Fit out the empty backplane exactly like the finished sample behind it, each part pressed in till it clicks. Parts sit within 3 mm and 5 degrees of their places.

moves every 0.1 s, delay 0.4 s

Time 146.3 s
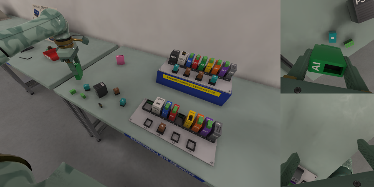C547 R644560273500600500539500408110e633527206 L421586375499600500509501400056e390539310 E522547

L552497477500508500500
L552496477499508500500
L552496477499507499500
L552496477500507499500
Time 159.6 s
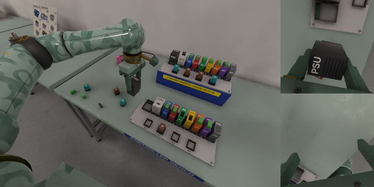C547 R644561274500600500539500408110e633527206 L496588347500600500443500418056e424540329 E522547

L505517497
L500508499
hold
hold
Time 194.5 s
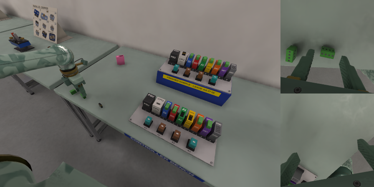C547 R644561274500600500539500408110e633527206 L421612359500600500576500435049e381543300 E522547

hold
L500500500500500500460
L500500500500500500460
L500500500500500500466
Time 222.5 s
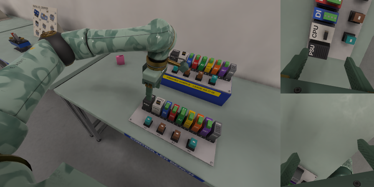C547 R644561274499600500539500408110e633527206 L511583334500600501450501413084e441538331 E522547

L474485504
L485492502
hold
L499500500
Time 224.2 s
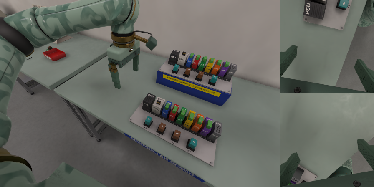C547 R644561274500600500539500408110e633527206 L488568337500600500450500414110e418528326 E522547

done
